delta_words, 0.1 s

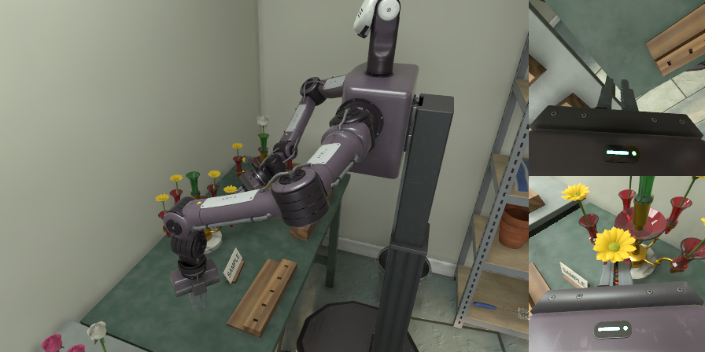R -143 785 1162, -80 51 -33, -38 0 92, 5. L -193 793 693, 0 100 0, 90 0 44, 12. Base. Camera 984, -1 51 86, 100 3 0

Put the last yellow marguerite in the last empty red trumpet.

R right 0 open 8 L right 0 B500500500
